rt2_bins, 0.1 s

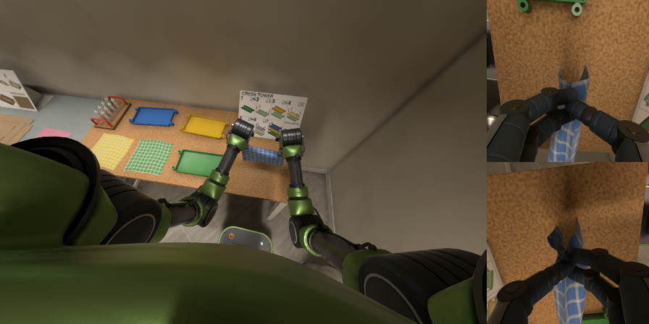R 580 -80 210, -1 0 -100, -100 -5 1, 0, tips 0 -2 143, 12 11 143, -12 6 146. L 572 113 218, -1 0 -100, 100 5 -1, 0, tips 0 6 140, 12 2 141, -12 5 144. Base. Camera 97 14 962, 45 10 -89, 22 -97 0

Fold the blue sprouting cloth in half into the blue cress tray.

0 132 126 130 128 128 126 255 128 128 128 128 128 128 128 128 128 134 126 131 128 128 126 255 128 128 128 128 128 128 128 128 128 128 128 128
